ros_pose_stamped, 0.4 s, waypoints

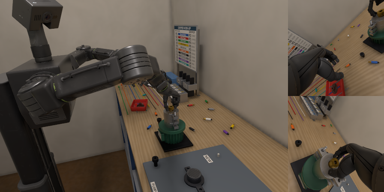R 561 -5 190, -2 -2 -100, 91 41 -2, 36, tips 12 15 104, 20 63 105, 5 63 105, -8 33 50, -18 34 45. L 452 272 240, 0 0 -100, -100 0 0, 32, tips 12 -17 104, 20 -61 105, 5 -62 105, -8 -34 56, -18 -33 50. Base. Camera 284 -818 604, 17 91 -37, 97 -22 -9
right_pose: {position: {x: 0.5612, y: -0.0047, z: 0.1900}, orientation: {x: -0.543, y: -0.840, z: 0.012, w: 0.003}}
right_gripper: {position: 0.0357}
right_thumb: {thumb_x: 0.0116, thumb_y: 0.0145, thumb_z: 0.1043}
right_index: {index_x: 0.0200, index_y: 0.0628, index_z: 0.1048}
right_middle: {middle_x: 0.0052, middle_y: 0.0628, middle_z: 0.1049}
right_ring: {ring_x: -0.0082, ring_y: 0.0332, ring_z: 0.0497}
right_little: {little_x: -0.0185, little_y: 0.0341, little_z: 0.0451}
left_pose: {position: {x: 0.4521, y: 0.2716, z: 0.2404}, orientation: {x: 0.709, y: -0.706, z: 0.000, w: 0.001}}
left_gripper: {position: 0.0317}
left_thumb: {thumb_x: 0.0124, thumb_y: -0.0172, thumb_z: 0.1045}
left_index: {index_x: 0.0202, index_y: -0.0614, index_z: 0.1050}
left_middle: {middle_x: 0.0048, middle_y: -0.0617, middle_z: 0.1054}
left_ring: {ring_x: -0.0083, ring_y: -0.0338, ring_z: 0.0555}
left_little: {little_x: -0.0176, little_y: -0.0329, little_z: 0.0496}
base: {forward: 0.0000, left: 0.0000, turn_left: 0.000}

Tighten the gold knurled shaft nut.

right_pose: {position: {x: 0.5628, y: -0.0038, z: 0.1919}, orientation: {x: -0.117, y: -0.993, z: 0.006, w: 0.002}}
right_gripper: {position: 0.0374}
right_thumb: {thumb_x: 0.0124, thumb_y: 0.0143, thumb_z: 0.1043}
right_index: {index_x: 0.0200, index_y: 0.0631, index_z: 0.1048}
right_middle: {middle_x: 0.0049, middle_y: 0.0632, middle_z: 0.1048}
right_ring: {ring_x: -0.0082, ring_y: 0.0334, ring_z: 0.0534}
right_little: {little_x: -0.0185, little_y: 0.0342, little_z: 0.0481}
left_pose: {position: {x: 0.4524, y: 0.2730, z: 0.2398}, orientation: {x: 0.714, y: -0.700, z: 0.002, w: 0.004}}
left_thumb: {thumb_x: 0.0125, thumb_y: -0.0171, thumb_z: 0.1045}
left_index: {index_x: 0.0202, index_y: -0.0605, index_z: 0.1050}
left_middle: {middle_x: 0.0048, middle_y: -0.0624, middle_z: 0.1054}
left_ring: {ring_x: -0.0085, ring_y: -0.0339, ring_z: 0.0546}
left_little: {little_x: -0.0178, little_y: -0.0329, little_z: 0.0482}
base: {forward: 0.0000, left: -0.0001, turn_left: 0.000}
